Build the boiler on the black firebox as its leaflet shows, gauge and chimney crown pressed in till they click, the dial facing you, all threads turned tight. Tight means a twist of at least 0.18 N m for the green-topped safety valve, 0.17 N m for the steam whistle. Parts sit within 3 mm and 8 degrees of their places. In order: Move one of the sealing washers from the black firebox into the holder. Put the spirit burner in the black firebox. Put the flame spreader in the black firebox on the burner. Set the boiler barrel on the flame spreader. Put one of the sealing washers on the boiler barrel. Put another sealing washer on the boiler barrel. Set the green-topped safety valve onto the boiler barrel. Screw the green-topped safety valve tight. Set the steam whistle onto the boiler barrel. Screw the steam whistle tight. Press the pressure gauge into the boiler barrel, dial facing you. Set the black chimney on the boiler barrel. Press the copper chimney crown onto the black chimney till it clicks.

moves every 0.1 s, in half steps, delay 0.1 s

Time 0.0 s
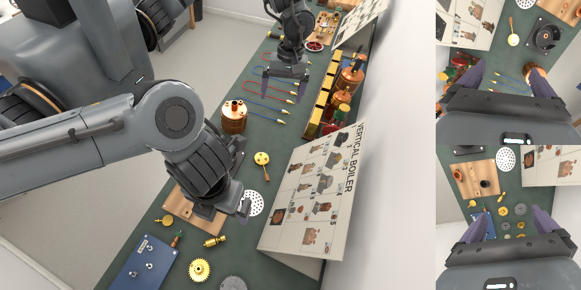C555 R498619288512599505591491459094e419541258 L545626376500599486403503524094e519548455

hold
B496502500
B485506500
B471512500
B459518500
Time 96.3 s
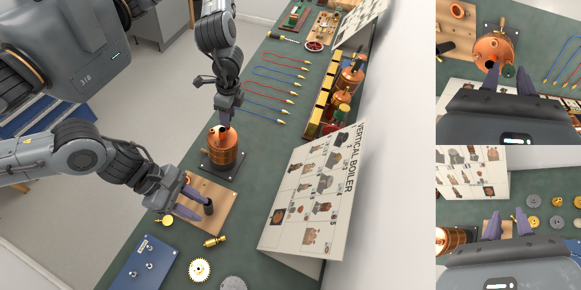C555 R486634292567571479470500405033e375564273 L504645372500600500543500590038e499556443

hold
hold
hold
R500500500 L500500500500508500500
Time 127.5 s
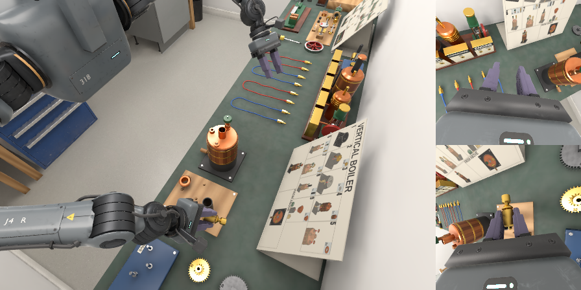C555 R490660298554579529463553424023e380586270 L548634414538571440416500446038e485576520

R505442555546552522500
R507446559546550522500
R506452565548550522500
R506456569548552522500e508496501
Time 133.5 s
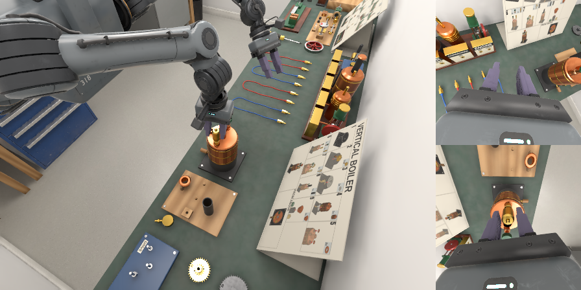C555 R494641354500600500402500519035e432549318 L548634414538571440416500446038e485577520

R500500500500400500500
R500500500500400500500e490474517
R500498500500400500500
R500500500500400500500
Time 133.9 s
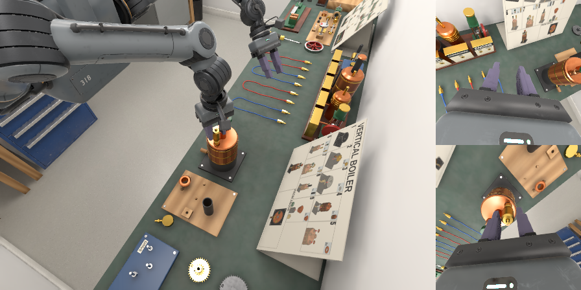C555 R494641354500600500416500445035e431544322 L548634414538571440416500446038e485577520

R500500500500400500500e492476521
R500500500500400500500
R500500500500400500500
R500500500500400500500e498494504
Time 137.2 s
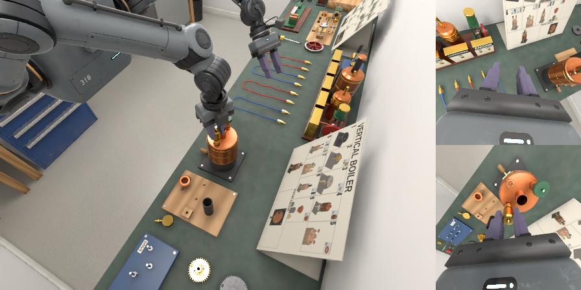C555 R495641354500600500590500543024e428536329 L548634414538571440416500446038e485577520

R500500500500602500500
R500500498502604500500
R500500498502604500500
R500500500500602500500
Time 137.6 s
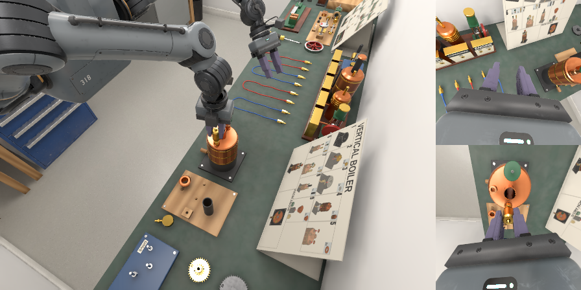C555 R495641354500600500594500465024e430542323 L548634414538571440416500446038e485577520

R500500500500602500500
R498500500500604500500
R498500500500602500500
R498500500500602500500
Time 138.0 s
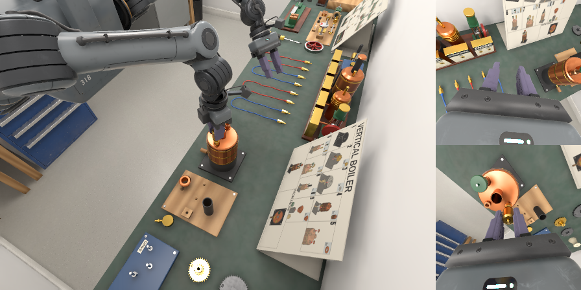C555 R495641354500600500542500409024e432548319 L548634414538571440416500446038e485577520

R498500500502604500500
R498500500502602500500e501506494
R500500500500602500500
R498500500500604500500e498496502
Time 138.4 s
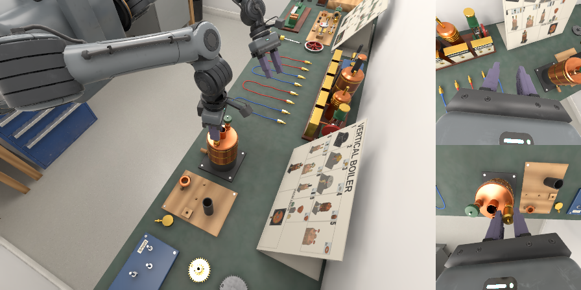C555 R495641354500600500465500406024e433552316 L548634414538571440416500446038e485577520

R498500500500602500500e496492502
R498500502500602500500e498494504
R500500502500604500500e500500500
R500500502500602500500e500500500
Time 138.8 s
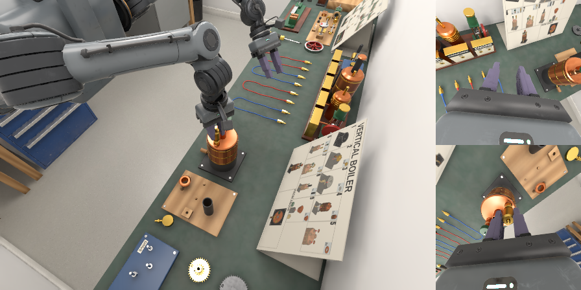C555 R495641354500600500409500459024e433552316 L548634414538571440416500446038e485577520

R500500502500602500500e500502498
R500500502500604500500e500498502
R500500502500604500500e498500498
R500500502500602500500e500500500
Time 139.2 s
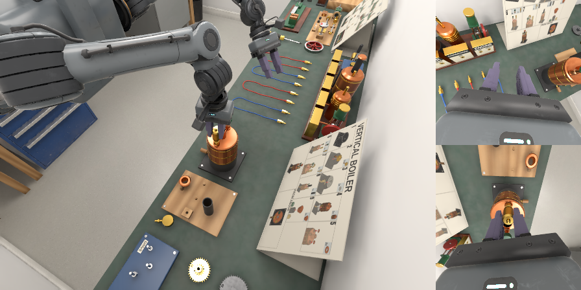C555 R495641354500600500407500536024e433552316 L548634414538571440416500446038e485577520

R500500502500602500500e498496502
R500500500500604498500e498498500
R500500500500604500500e500500500
R502500500500602500500e502502500
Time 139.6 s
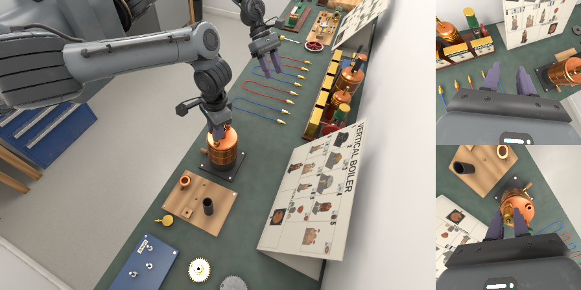C555 R494641354500600500459500591024e433552316 L548634414538571440416500446038e485577520

R502500500500602500500
R502500500500596500500e505518490
R502500500500560500500
hold
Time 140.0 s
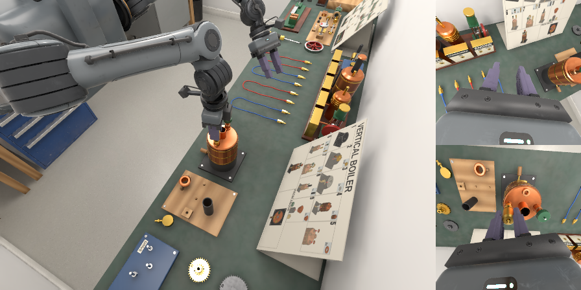C555 R494641354500600500529500596024e434554315 L548634414538571440416500446038e485577520

R500500500500504498500
hold
hold
R500500500500498500511
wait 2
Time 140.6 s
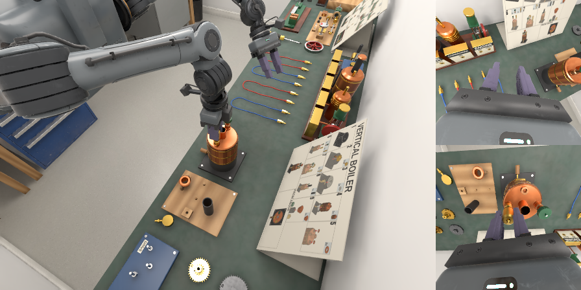C555 R494641354500600500534500594024e434554315 L548634414538571440416500446038e485577520

hold
hold
hold
R500500500500492500500
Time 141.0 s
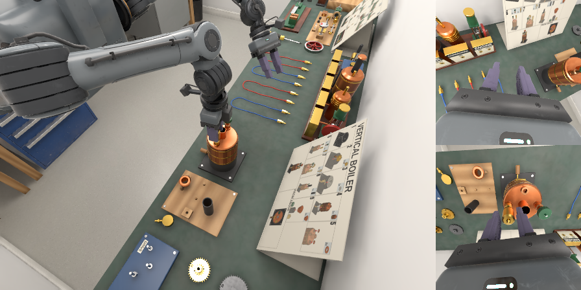C555 R494641354500600500533500594035e434554315 L548634414538571440416500446038e485577520

R500500500500456500500
R500500500500418500500
R500500500500400500500e493474515
R500502500500396500500
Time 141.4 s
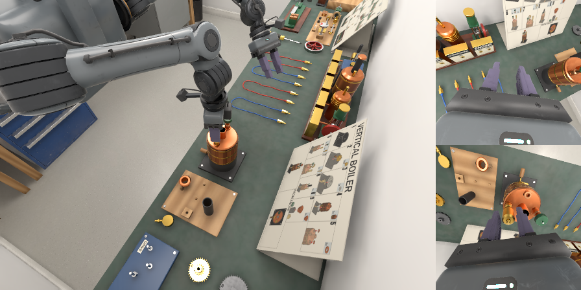C555 R494641354500600500501500600035e433553316 L548634414538571440416500446038e485577520

R500500500500396500500
R500498500498396500500e492472517
R500500500498396500500
R500500500500396500500
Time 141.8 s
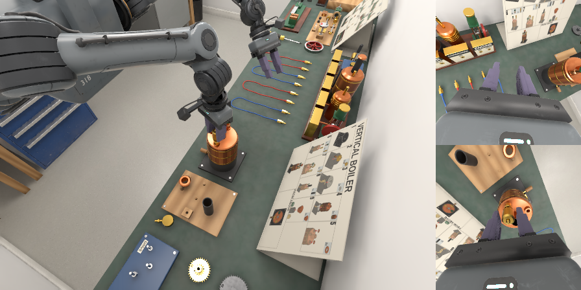C555 R495641354500600500429500571035e432547319 L548634414538571440416500446038e485577520

R500500500500398500500e492474521
R500500500500398500500
R500500500500396500500
R500500500500396500500e492476525
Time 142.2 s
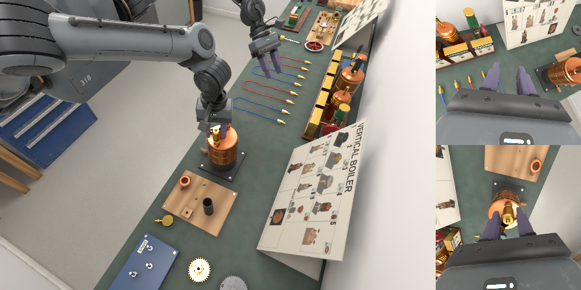C555 R495641354500600500400500499035e430542324 L548634414538571440416500446038e485577520

R500500500500396500500e496484518
R500498500500396500500e500498502
R502498500500396500500
R500500500500396500500e500498502
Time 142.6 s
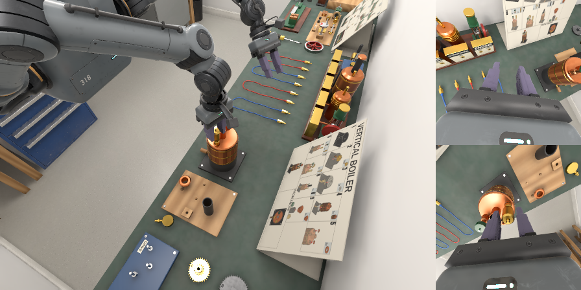C555 R495641354500600500431500428035e429538327 L548634414538571440416500446038e485577520

R500500500500396500500e501504494
R500500500500396500500e500500500
R500500500500396500500e500498502
R500500500500396500500e500502498
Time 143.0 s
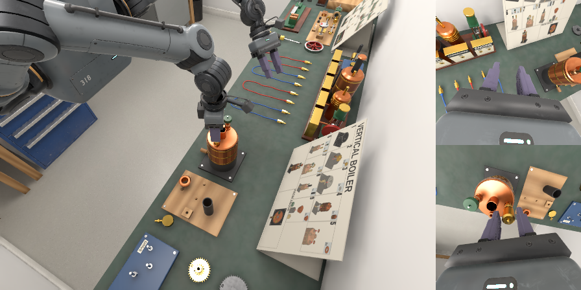C555 R495641354500600500503500400035e429538327 L548634414538571440416500446038e485577520

R500500500500396500500e500502498
R500500500500398500500e500500500
R500500500500396500500e500498500
R500500500500396500500e500498502
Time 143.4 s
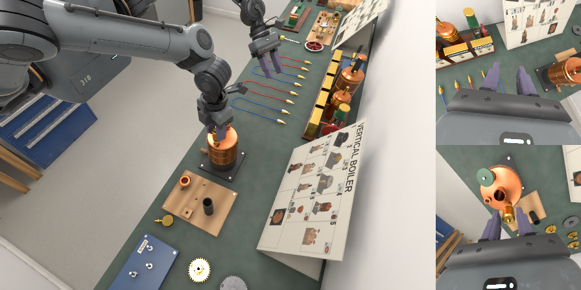C555 R495641354500600500573500432035e429538327 L548634414538571440416500446038e485577520

R500500500500396500500e500500502
R500500500500396500500e500500500
R500500500500396500500e497494506
R500500500500396500500
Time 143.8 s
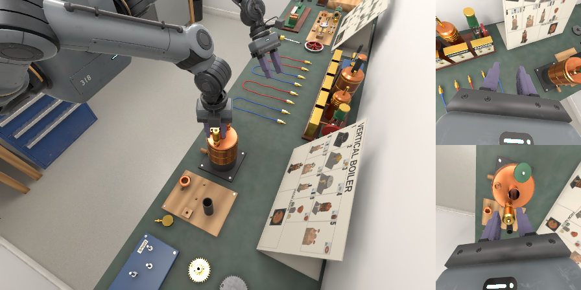C555 R494641354500600500600500505035e429538327 L548634414538571440416500446038e485577520

R500500500500396500500
R500500500500404500500
R500500500500442500500
R500500500500480500500
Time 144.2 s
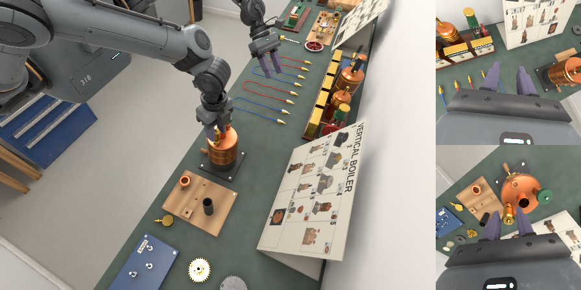C555 R495641354500600500568500574035e428534332 L548634414538571440416500446038e485577520

hold
hold
R500500500500500500486
hold
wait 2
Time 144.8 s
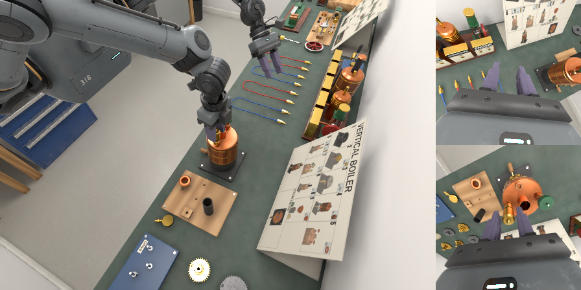C555 R495641354500600500561500580035e428534333 L548634414538571440416500446038e485577520

hold
hold
R500500500500508500495
R500500500500546500500
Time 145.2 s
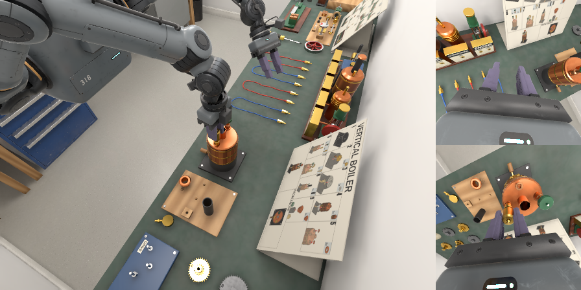C555 R495641354500600500561500579024e428534333 L548634414538571440416500446038e485577520

R500500500500584500500
R500500500500600500500
R500500500500602500500
R500500500500604500500
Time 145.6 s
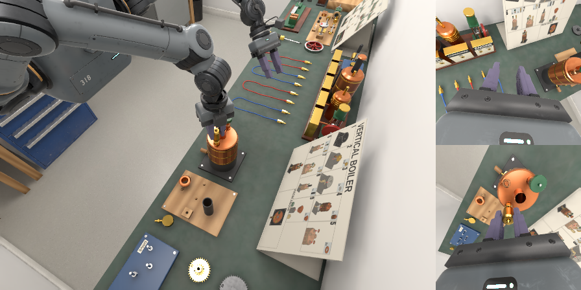C555 R495641354500600500596500528024e429537329 L548634414538571440416500446038e485577520

R500500500502604500500
R500500500502604498500
R500500500500602498500
R500500500500604500500
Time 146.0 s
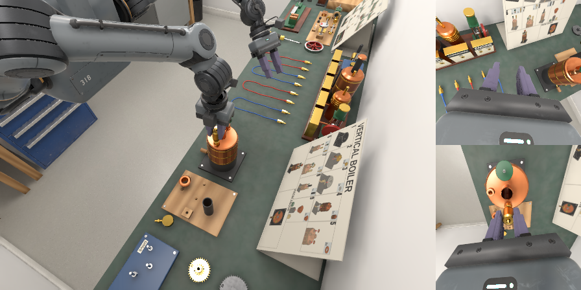C555 R495641354500600500587500451024e431543323 L548634414538571440416500446038e485577520

R500500500500604500500
R500500500500602500500
R500500500500604498500e503520484
R500500500500604498500
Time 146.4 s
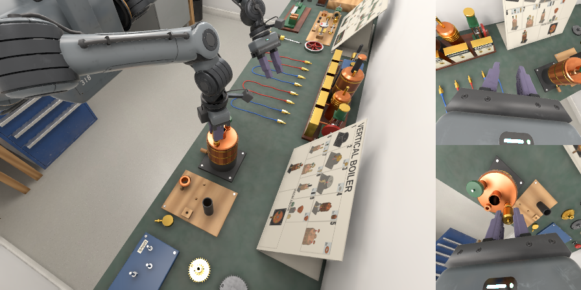C555 R495641354500600500527500404024e433549319 L548634414538571440416500446038e485577520

R498500500500604500500e503518488
R500500500500604500500e501506494
R500500500500604500500e500502496
R500500500500602500500e498498498
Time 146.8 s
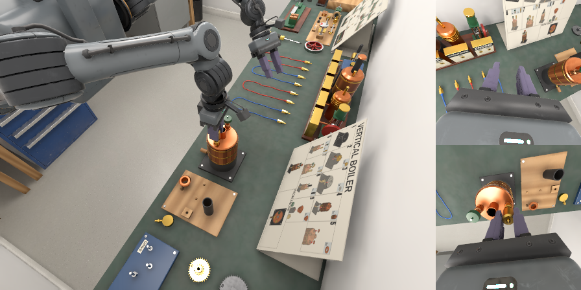C555 R495641354500600500450500413024e433552317 L548634414538571440416500446038e485577520

R500500500500602498500e498502498
R500500500500604498500e498500498
R500500500500604500500e498496502
R500500500502604500500e498498500
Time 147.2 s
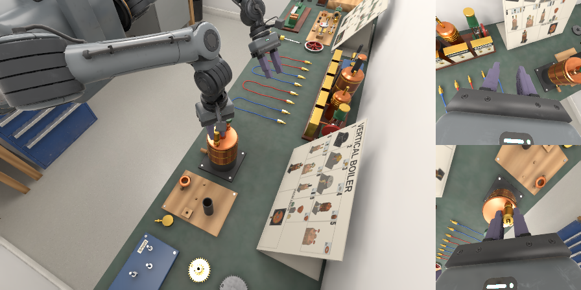C555 R495641354500600500403500475024e433552317 L548634414538571440416500446038e485577520

R500500500500604498500e498500498
R500500500500604498500e500502496
R500500500500604500500e500500498
R500500500500604500500e500502498
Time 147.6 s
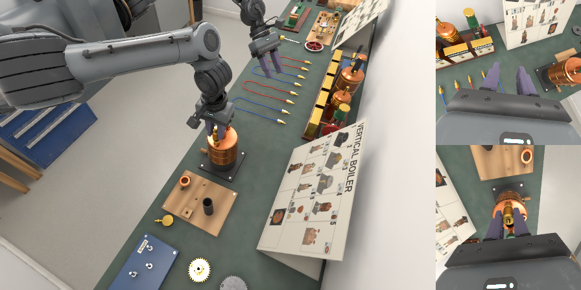C555 R495641354500600500414500551024e433552317 L548634414538571440416500446038e485577520

R500500500500604498500e498500498
R500500500500604498500e498502498
R500500500500604498500e498500498
R500500500500604498500e500502498
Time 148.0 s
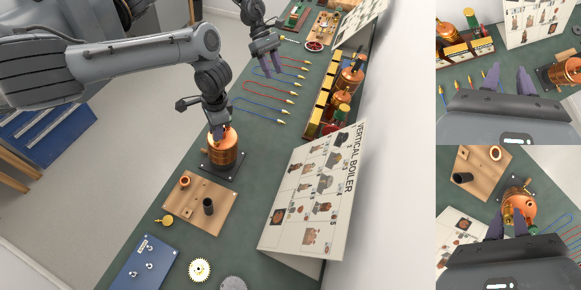C555 R495641354500600500477500597024e433552316 L548634414538571440416500446038e485577520

R500500500500596500500
R500500500500560500500
hold
hold
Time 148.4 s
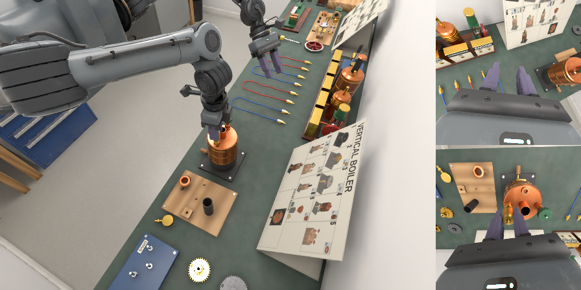C555 R495642354500600500532500595024e434554316 L548634414538571440416500446038e485577520

R500500500500500500500
R500500500500500500511
hold
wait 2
R500500500500492500500
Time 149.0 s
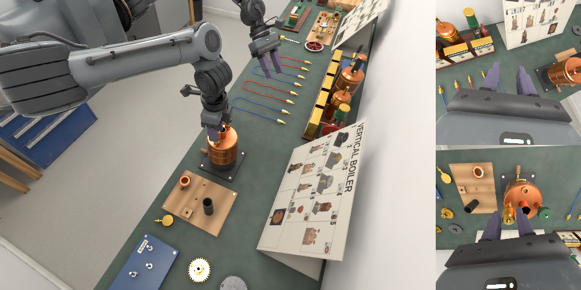C555 R495642354500600500532500595035e434554315 L548634414538571440416500446038e485577520

R500500500500456500500e495484506
R500500500500418500500
R500500500500400500500
R500500500500396500500e493474515
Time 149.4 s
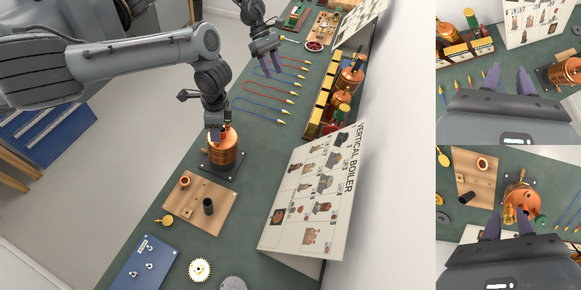C555 R495642354500600500500500600035e433552317 L548634414538571440416500446038e485577520

R500500500500396500500
R500500502500396500500
R500500500500398500500e492474519
R500500500500398500500
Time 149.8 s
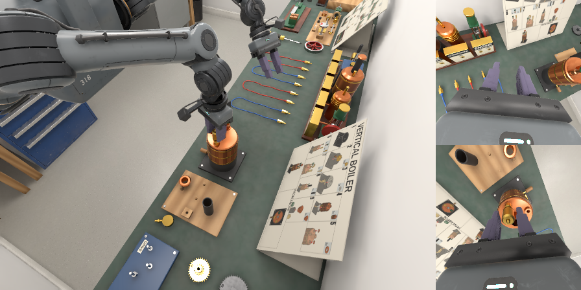C555 R495642354500600500428500570035e432547320 L548634414538571440416500446038e485577520

R500500500500396500500
R500500500500396500500e492474525
R500500500500396500500
R500498500500396500500e494484518
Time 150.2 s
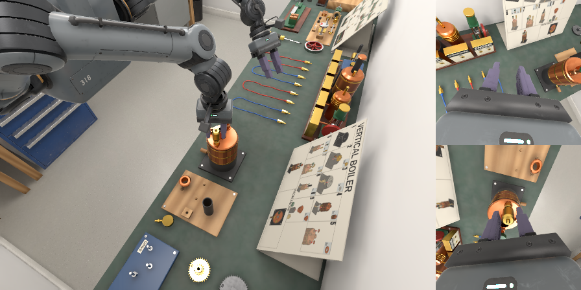C555 R495642354500600500400500498035e430541325 L548634414538571440416500446038e485577520

R500498500500398500500e499494506
R500500500500398500500e500498500
R500500500500396500500e502504496
R500500500500396500500
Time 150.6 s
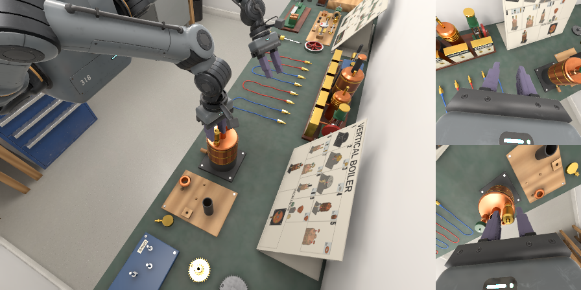C555 R495641354500600500431500428035e429538327 L548634414538571440416500446038e485577520

R500500500500398500500e500498502
R500500500500396500500e500504496
R502500500500396500500e500500500
R500500500500396500500e500498502
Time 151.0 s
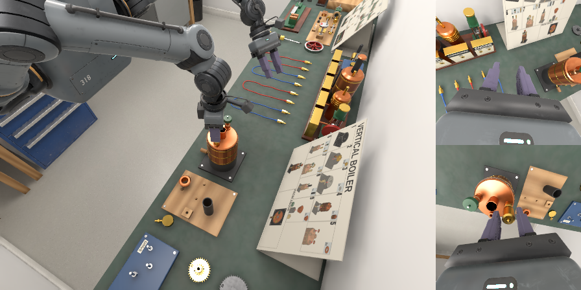C555 R495642354500600500503500400035e429539327 L548634414538571440416500446038e485577520

R500500500500396500500e500500498
R500500500500398500500e498498502
R500500500500398500500e498498502
R500500500500396500500e500502498
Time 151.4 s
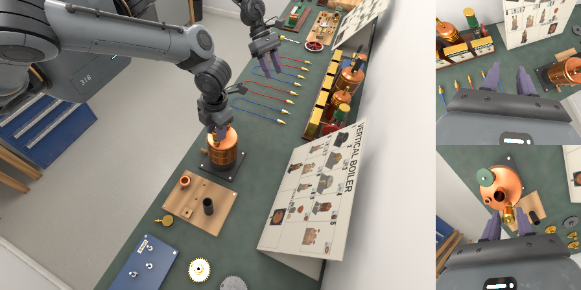C555 R495641354500600500573500432035e429538327 L548634414538571440416500446038e485577520

R500500500500396500500e500498500
R500500500500396500500e500498502
R500500500500396500500e500502500
R500500500500396500500
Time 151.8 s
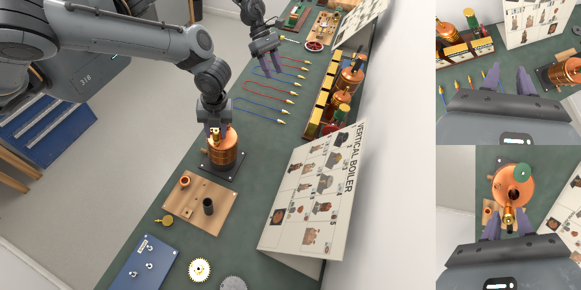C555 R495641354500600500600500505035e429538327 L548634414538571440416500446038e485577520

R500500500500396500500
R500500500500404500500
R500500500500442500500
R500500500500480500500
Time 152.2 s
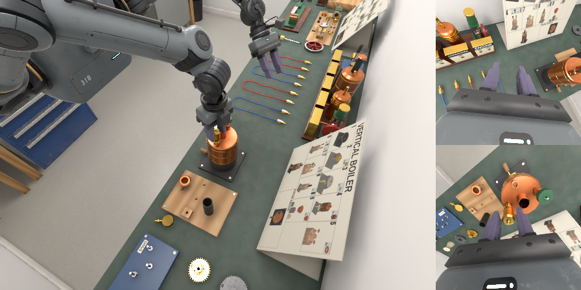C555 R495642354500600500568500573035e428535331 L548634414538571440416500446038e485577520

hold
hold
R500500500500502500486
hold
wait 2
